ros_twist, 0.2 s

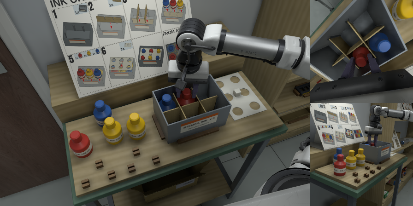R 674 35 110, 1 0 -100, 30 95 0, 37. Camera 199 205 716, 60 -9 -79, -20 -98 -5

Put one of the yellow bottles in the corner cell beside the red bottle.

twist: {linear: {x: -0.003, y: 0.004, z: 0.073}, angular: {x: 0.00, y: 0.00, z: 0.00}}
gripper: {position: 0.037}
